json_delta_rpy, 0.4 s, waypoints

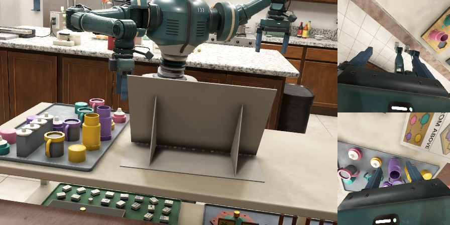R 517 -348 165, 0 0 -100, 100 4 0, 66. L 372 282 310, 0 0 -100, 0 -100 0, 110. Base. Camera 1753 -590 494, -91 30 -29, 29 95 8

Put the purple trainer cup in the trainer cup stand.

{"right": {"position": {"x": -3.5, "y": -57.9, "z": -9.9}, "rotation": {"roll": 0.0, "pitch": 0.0, "yaw": 1.4}, "grip": 0.62}, "left": {"position": {"x": 0.1, "y": 0.1, "z": -0.1}}, "base": {"forward": -0.2, "left": 0.1, "turn_left": 0.0}}
